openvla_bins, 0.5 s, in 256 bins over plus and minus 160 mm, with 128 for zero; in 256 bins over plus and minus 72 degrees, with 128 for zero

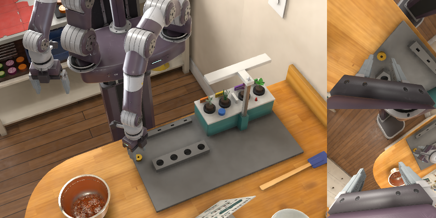R -391 -71 1570, 5 64 77, 100 0 -6, 94. L -102 170 1753, 5 64 77, 60 -63 48, 46. Base. Camera 1519, -5 -63 -77

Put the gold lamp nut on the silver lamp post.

128 128 128 128 128 128 255 130 143 146 128 128 128 125 128 128 128
